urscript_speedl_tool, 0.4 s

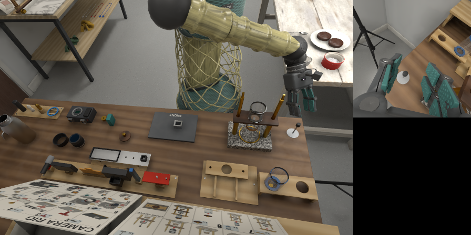R 411 686 488, 20 74 -64, -95 -1 -31, 51. Camera 846, -9 81 57, 99 11 0

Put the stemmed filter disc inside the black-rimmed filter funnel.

speedl(in_tool([-0.014, -0.020, 0.079, 0.13, 0.01, -0.14]), a=5)
rq_move(139)
